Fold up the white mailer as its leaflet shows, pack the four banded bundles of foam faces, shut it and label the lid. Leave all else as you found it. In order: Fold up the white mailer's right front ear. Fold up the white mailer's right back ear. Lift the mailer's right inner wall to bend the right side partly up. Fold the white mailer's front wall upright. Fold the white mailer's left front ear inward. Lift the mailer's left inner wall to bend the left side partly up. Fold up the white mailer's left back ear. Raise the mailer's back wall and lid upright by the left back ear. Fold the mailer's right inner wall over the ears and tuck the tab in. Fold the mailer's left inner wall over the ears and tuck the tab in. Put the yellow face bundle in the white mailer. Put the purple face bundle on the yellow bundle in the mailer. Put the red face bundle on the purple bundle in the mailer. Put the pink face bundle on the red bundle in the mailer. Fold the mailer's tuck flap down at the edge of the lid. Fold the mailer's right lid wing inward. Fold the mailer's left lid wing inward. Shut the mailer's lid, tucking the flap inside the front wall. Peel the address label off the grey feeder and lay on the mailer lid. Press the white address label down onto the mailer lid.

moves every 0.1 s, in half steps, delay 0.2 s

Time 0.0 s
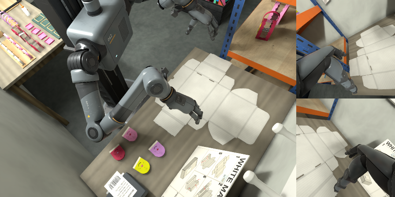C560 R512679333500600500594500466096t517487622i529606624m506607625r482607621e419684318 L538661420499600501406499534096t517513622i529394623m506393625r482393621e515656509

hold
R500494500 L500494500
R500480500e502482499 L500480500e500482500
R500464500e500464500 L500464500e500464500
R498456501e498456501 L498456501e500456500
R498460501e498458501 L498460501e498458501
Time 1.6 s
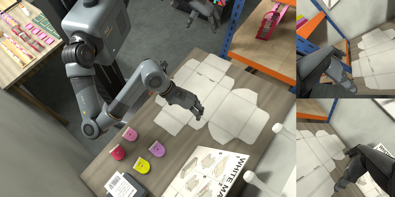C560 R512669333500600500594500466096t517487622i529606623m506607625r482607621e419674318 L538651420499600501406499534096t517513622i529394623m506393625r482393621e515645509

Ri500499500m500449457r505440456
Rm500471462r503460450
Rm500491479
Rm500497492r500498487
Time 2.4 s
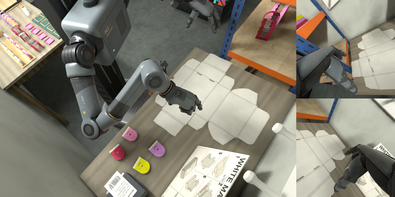C560 R512669333500600500594500466071t517487622i529605624m506543579r487540570e419674318 L538651420499600501406499534096t517513622i529394623m506393625r482393621e515645509

R522520536501472497500t500512500i499487492 L514528493500528500500t500489501i499512500m500512500r501512500
R526522541501466497500t500511495i499488486 L516532492500534500500t500489500i499510500m500511500r501511500
R526524545501462497500t500513488i500495492 L518536491500536500500t500494501i500504500m500502500r501506500
R522526545501462497500t500512485i500497493 L518536491497534499500t499500500m500501500r500501500
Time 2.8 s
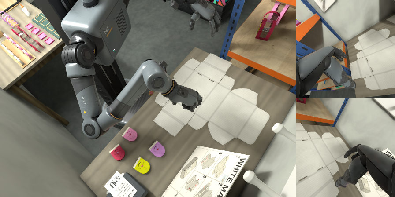C560 R515672338501600500598499479050t517499623i527586621m506544575r487540567e420675319 L540655419499600501411499546080t517502624i528406625m506405625r483405621e513647512

R514526549501462497500t500509495i500497499m500500499 L516536492497534499500t500498500i500502500m500502500r500501500
R509524551501464497500t500497502i500500499m500500499 L516534492500536500500t500489500i499507500m500505500
R502526555501464497500t500501497i500499498m500500499 L518534491500536500500t500502500i500501500m500501500r500501500
R495524555501462497500t501506497i500494498m500500499r500500499 L518536491500534500500t500500499i500499500m500501500r500501500
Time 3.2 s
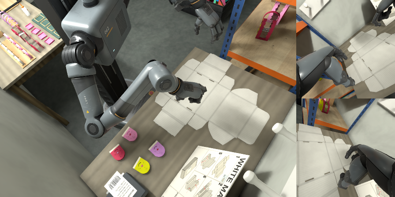C560 R520677348503600501600497508031t517514611i527579611m506544575r487540567e421676320 L544663417500600500426500568070t517497624i527411625m506409625r484411621e510651516

R488526559503462496500t500499498i500500499 L518536491500536500500t500503499i500498500
R482524560503464496500t500499500i500499500m500500501r500501500 L516534492498536501500
R477526562501464497500t499498497i500503499r500500501 L518534491497534499500
R476524560501464497500t500500497i500501499 L515534490499532498500
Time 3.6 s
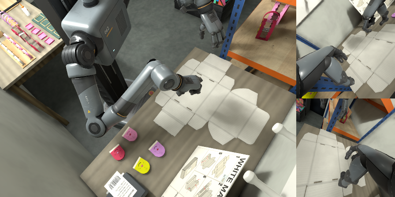C560 R519683360504600502594495535027t518516610i527575610m506544574r487540566e421678322 L548670416500600501447499585065t517494624i527413625m506412625r484412621e509654516

R479520550501470497500 L514528491500528500500
R486514536502478499500 L511520495500522500500
R490510525500486500500 L507514497500514500500
R493504517500490500500 L504508498500508500500
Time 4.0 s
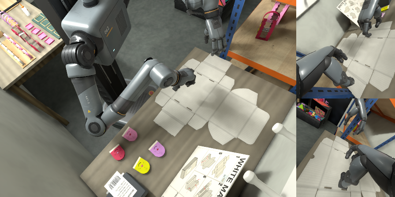C560 R515688372506600504582493557030t517514608i527578609m506544575r487540567e419680323 L551677414500600500469500595065t517494623i527413625m506412625r484412621e509656515

R495502509 L502504499500504500500
hold
hold
hold
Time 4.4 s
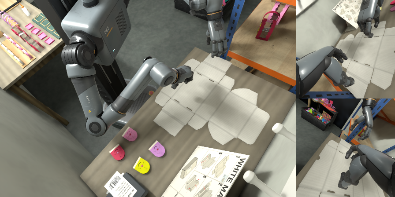C560 R513689376505600504577493564030t517514608i527578609m506544575r487540567e419680324 L552680413500600500476500597065t517494623i527413625m506412625r484412621e509656514

B498500493
B493500478
L497498499 B488500458
R496498497 L494496496 B484501444
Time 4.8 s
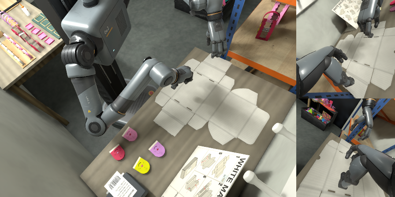C560 R513689376505600504577493563030t517514608i527578609m506544575r487540567e419681324 L552680413500600500476500597065t517494623i527413625m506412625r484412621e509656513

R495498496 B483501438
B484501444
B487501459
B493500478
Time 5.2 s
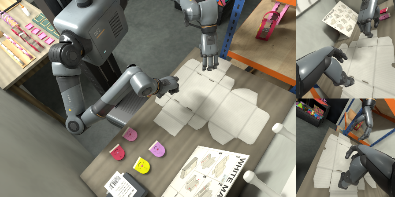C560 R494689362506600503587493549030t517514608i527578609m506544575r487540567e396680326 L539679392500600500493500600065t517494623i527413625m506412625r484412621e514656500

R504500502
L505502503
R504502502 L504502502
hold
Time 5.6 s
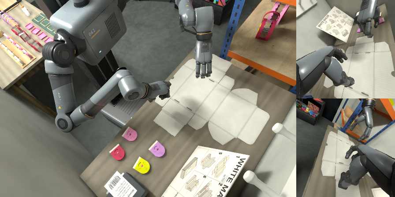C560 R487689358506600503590493544030t517514608i527578609m506544575r487540567e384680329 L534679385500600500499500600065t517494623i527413625m506412625r484412621e516656493

hold
hold
hold
E501499
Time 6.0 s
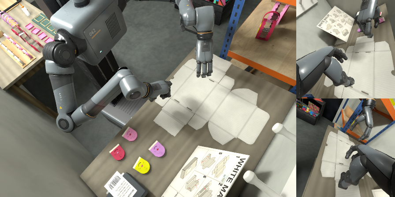C560 R488689359506600503589493544030t517514608i527578609m506544575r487540567e385681329 L534679386500600500499500600065t517494623i527413625m506412625r484412621e516656494

E511496
E525491
E531489
hold
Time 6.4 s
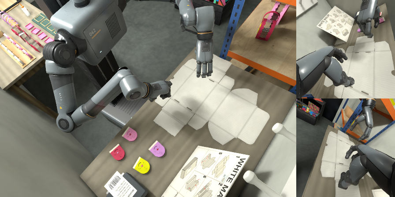C560 R488689359506600503589493544030t517514608i527578609m506544575r487540567e385681329 L534680386500600500499500600065t517494623i527413625m506412625r484412621e516656493

hold
hold
hold
hold
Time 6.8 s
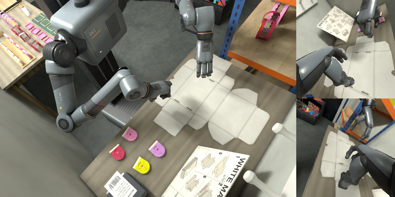C560 R488689359506600503590493544030t517514608i527578609m506544575r487540567e385681329 L534680386500600500499500600065t517494623i527413625m506412625r484412621e516656493

L501500502
hold
L501504502500502500500
L503518505500508500500
L505534508500518500500
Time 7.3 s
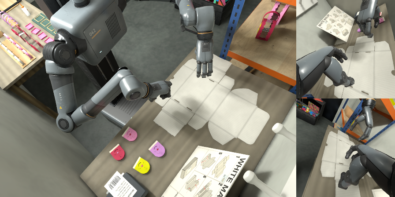C560 R488689359506600503590493544030t517514608i527578609m506544575r487540567e385681329 L535680386500600500499500600065t517494623i527413625m506412625r484412621e516656494

R501500502 L510548512500526500500
R501508502 L514556515500530500500
R500530500 L514560515500530500500
R496556498 L513562513500530500500
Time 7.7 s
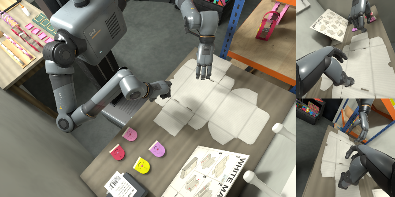C560 R488689359506600503590493544030t517514608i527578609m506544575r487540567e385681329 L536686388500600500511500599065t517494623i527413625m506412625r484412621e515658494

R495578496 L510570512500526500500
R494588499 L508574509500520500500
R497578499 L504566507
R498558501 L501550502
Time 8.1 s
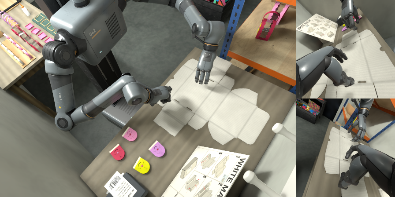C560 R487703359506600503589493544030t517514608i527578609m506544575r487540567e381683332 L539702391500600500534500594065t517494623i527413625m506412625r484412621e513661493

R499540503 L500536500
R501522502 L500522500
R500510500 L501514502
L501514502500500500500
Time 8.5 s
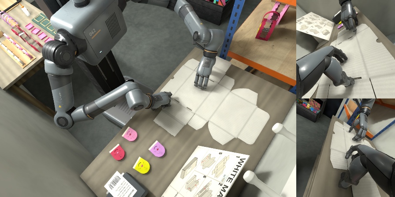C560 R487714359506600503589493544030t517514608i527578609m506544575r487540567e377685335 L539712392500600500536500593065t517494623i527413625m506413624r484412621e512665492

hold
R502504499
R503504501 Lt499499501
R510504508 L501518502
R514506515 L501522502i500499500m500499501
R517506515 Lt499498500
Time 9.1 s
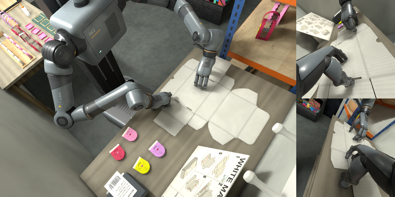C560 R487714359506600503589493544030t517515608i527578609m506544575r487540567e377686335 L539712391501600499536500593065t517495623i527413625m506413624r484412621e512665492

R516506514 Lm500498501
R510506508
Rt501501500
R508506505t501502500 Lt499497500m500497501
